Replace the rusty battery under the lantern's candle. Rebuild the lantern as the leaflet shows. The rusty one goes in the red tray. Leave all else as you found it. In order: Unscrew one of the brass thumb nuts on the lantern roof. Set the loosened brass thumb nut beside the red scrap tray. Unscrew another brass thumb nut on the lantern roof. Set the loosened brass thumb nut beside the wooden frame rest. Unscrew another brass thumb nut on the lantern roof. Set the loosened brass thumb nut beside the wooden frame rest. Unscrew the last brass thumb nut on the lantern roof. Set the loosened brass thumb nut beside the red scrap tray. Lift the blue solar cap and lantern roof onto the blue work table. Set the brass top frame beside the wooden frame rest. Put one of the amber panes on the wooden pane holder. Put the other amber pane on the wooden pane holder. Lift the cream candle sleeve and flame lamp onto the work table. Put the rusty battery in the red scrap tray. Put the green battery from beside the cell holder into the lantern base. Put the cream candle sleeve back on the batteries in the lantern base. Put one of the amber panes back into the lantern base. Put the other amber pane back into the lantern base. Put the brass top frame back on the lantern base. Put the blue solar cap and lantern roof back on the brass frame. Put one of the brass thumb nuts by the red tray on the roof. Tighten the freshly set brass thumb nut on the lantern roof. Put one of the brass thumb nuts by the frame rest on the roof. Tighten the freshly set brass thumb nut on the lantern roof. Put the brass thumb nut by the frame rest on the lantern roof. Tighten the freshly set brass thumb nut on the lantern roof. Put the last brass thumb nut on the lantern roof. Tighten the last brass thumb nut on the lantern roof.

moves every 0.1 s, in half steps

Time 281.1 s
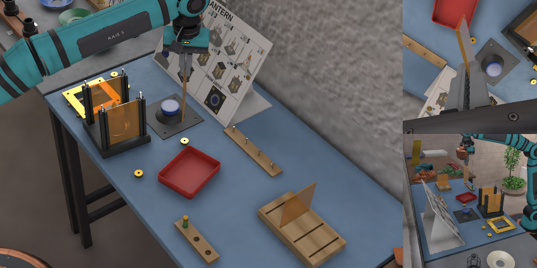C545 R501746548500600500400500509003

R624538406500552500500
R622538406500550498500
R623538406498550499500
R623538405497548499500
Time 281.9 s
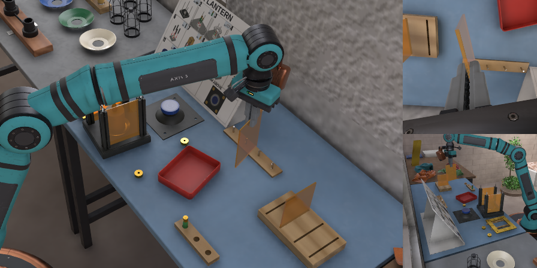C545 R543759517500600500421500561003

R620544410500544500500
R605552420500538500500
R583562436499530499500
R553570459499520499500
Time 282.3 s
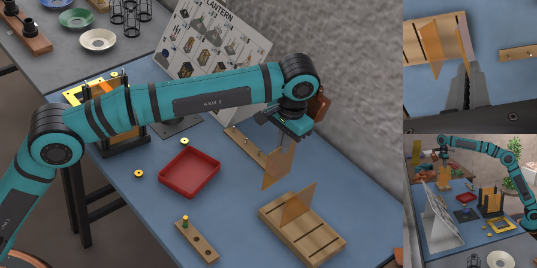C545 R562768504499600501437499578003

R526574477
R509572492
R501564498
R497546500
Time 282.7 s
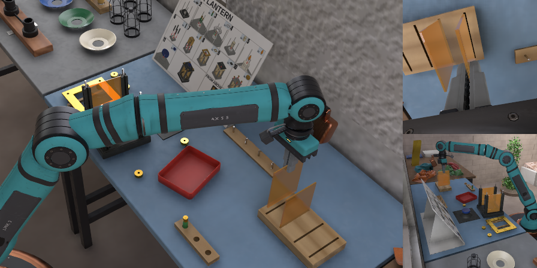C545 R566781501500600500441500580003

hold
hold
hold
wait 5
R496502499
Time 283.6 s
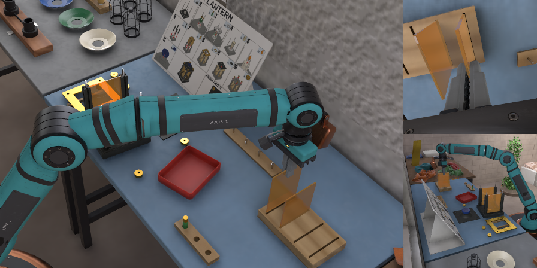C545 R566784501500600500440500580003

R496508499
R498512499
R498510499
hold
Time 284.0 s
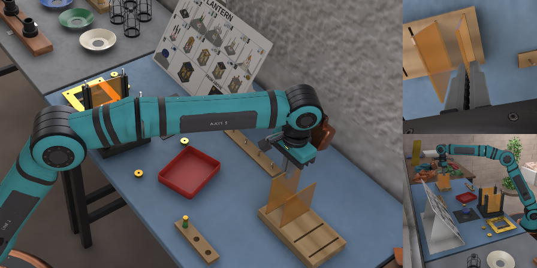C545 R566786501500600500440500580003

hold
hold
R497508500
R497520500
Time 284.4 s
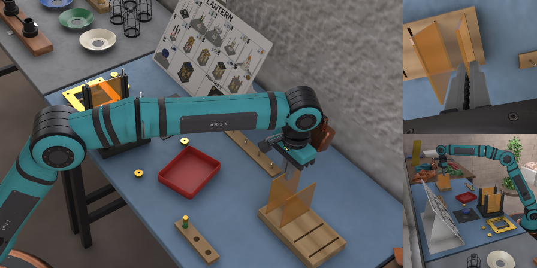C545 R566787501500600500440500580003

R497528500
R497528498
R497516498
hold
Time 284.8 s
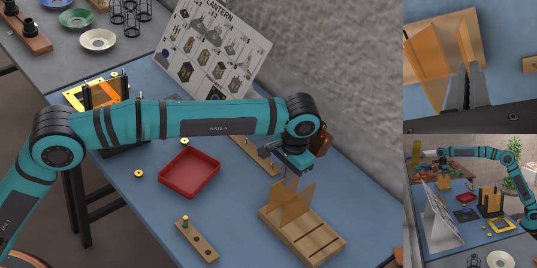C545 R566792501500600500441500580003

R497498500
R497498500
hold
R497498500500498500500
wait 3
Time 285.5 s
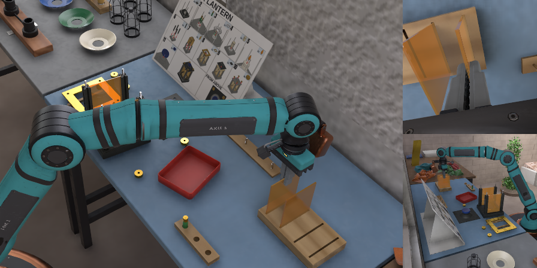C545 R565792501500600500440500580003

R498498499500500500540
R498498499500500500540
R498498499500500500538
hold
